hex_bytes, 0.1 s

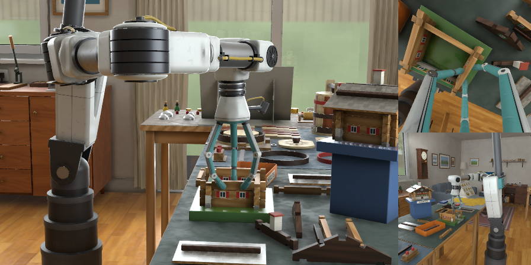R 81 347 1399, 3 100 1, -10 1 -99, 27, tips 0 -8 200, 22 13 199, -22 13 199. Base. Camera 425, 0 16 99, 100 -1 0

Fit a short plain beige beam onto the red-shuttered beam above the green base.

800800800800800800EF1800800800800800800800800800800800800
